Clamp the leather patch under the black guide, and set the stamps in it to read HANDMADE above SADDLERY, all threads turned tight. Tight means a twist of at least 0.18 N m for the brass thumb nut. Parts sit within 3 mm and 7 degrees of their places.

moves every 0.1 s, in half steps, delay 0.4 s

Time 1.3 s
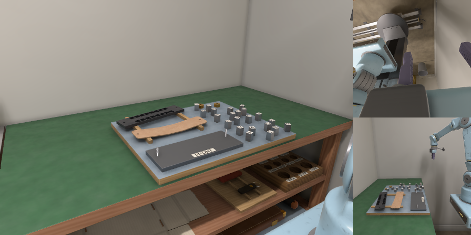C523 R613525409500600500586500551072e583453337

hold
R489508501500496500500
R472522503500490500500
R442534508500478500500
R411542512500464500493
R390546513500456500500
R379550513500452500500
R377554515500452500500
R377556515500452500500
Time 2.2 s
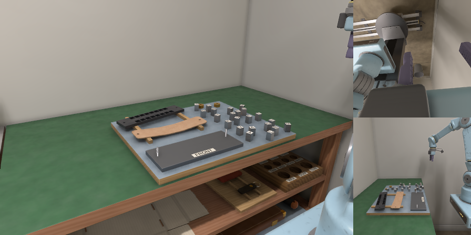C523 R601532411500600500577500564066e581452337

R378556515500452500500
R378556515499452502500
R378556515501452503500
R377558513502452501500
R379556513500452500500e480532576
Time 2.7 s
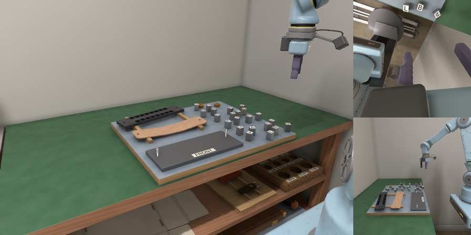C523 R567547414500600499540501592065e577454345

R380554516500452500500
R380554516502454501500
R375556514502452501500
R383552515500454500500
R389548515500454500500
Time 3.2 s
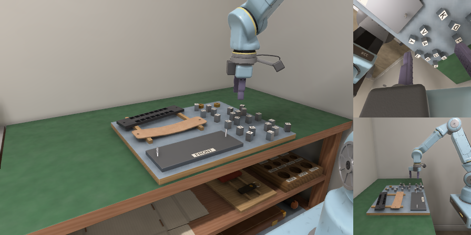C523 R537561417500600499499501600065e573460361

R408542510499462502500
R436536508499476502500
R469524504502488501500
R489510502
hold
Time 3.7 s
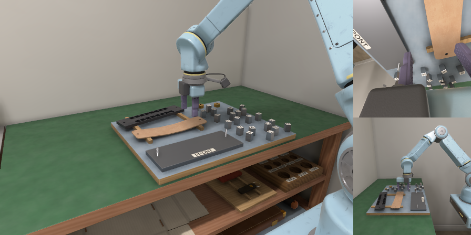C523 R503576421500600499454501589065e556476383

hold
hold
hold
R487516508
R475532512
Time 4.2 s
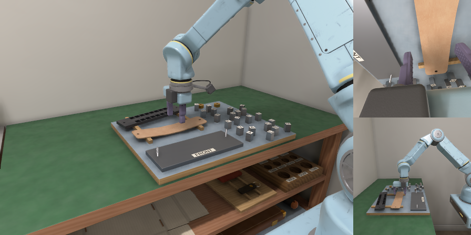C523 R499579422500600500449500586065e553479385

R475542511
R488540504
R497532501
R500522500
R500510500
hold
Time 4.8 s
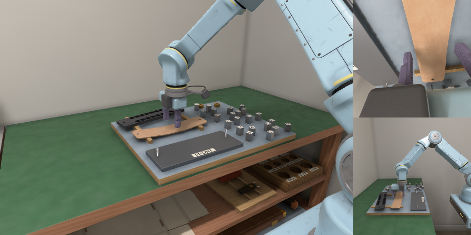C523 R495586423500600500449500586065e548484390

hold
R500500500500500500493
hold
hold
hold
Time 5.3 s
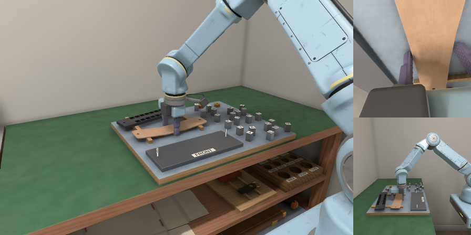C523 R494590424500600500449500586065e547486391

R500496500
R500478500
R501458498
R503448497
R505448491
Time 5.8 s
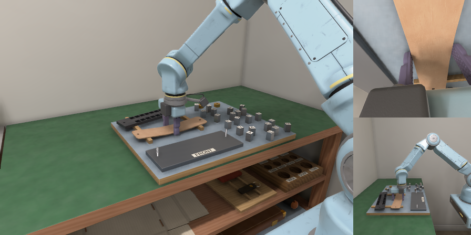C523 R494590424500600500449500586060e547486391

R516456472
R528464448
R542474428
R548486417e535454448
R548498417
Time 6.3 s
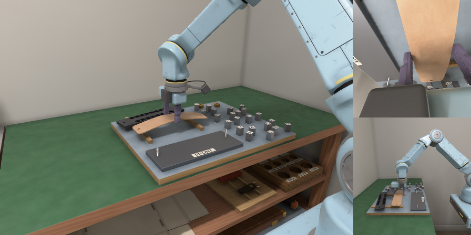C523 R496577421500600500449500586060e551478384

R546508423
R533510440
R522510461
R510508484
hold
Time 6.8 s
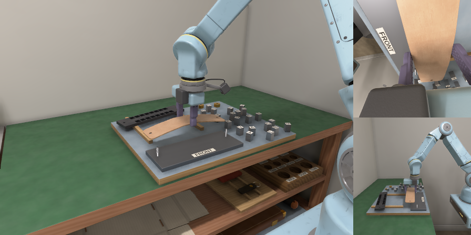C523 R508575400500600500449500586060e559466371

hold
hold
R500508500
R501516498
R500520500
R502522501
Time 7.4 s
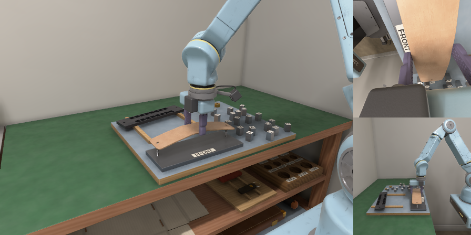C523 R511576395500600500449500586060e560465368

R502522501
R502518501
R499512502
R497510501
R498510499
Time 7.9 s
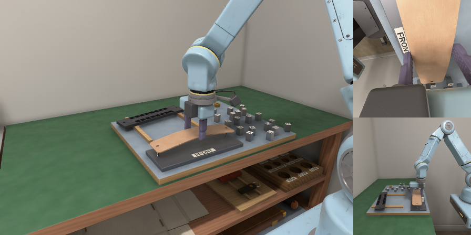C523 R512580395500600500449500586060e558466371

R499510497
R501508498
R501508498
R502510501
R502510501
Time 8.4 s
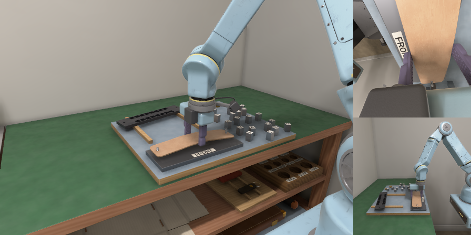C523 R512584395500600500449500586060e556468373

R500510500
R500508500
hold
hold
hold
